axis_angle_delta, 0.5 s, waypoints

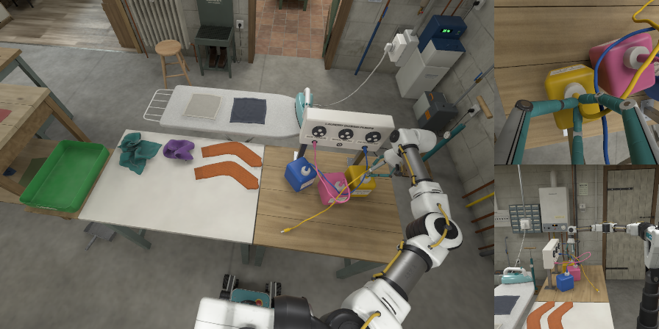R 674 -489 188, 5 17 -98, 55 82 17, 3, tips 0 -4 198, 10 4 200, -8 6 199. Base. Camera 43 3 1152, 53 8 -85, 15 -99 0

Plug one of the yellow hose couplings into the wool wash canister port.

position: -0.2 0.0 -1.8; rotation: -0.10 0.98 0.18 0.9; gripper: 0.0; thumb: 0.0 0.2 -0.1; index: -0.9 -0.4 -0.3; middle: 1.0 -0.8 -0.3
base: 0.0 0.0 0.0
